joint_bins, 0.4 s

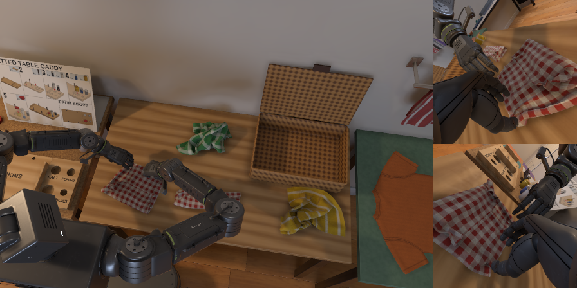R joints 56 51 -86 106 75 -37 -29, 446 -112 57, 10 0 -99, 21 98 2, 35, tips 11 15 104, 19 63 105, 3 63 105, -11 62 102, -23 65 92. L joints 78 30 -112 86 120 -34 -72, 477 28 60, 10 -6 -99, 23 97 -4, 37, tips 11 -15 104, 19 -64 106, 3 -64 106, -11 -64 102, -24 -65 92. Torso joints 765. Base. Camera -51 -435 1420, 45 6 -89, 15 -99 1

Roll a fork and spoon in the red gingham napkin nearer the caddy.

123 114 129 98 153 125 104 109 129 129 127 128 128 128 129 128 128 128 128 128 128 128 128 112 114 138 91 138 108 110 109 130 127 128 127 129 127 129 129 127 128 128 128 128 128 128 128 128 128 128
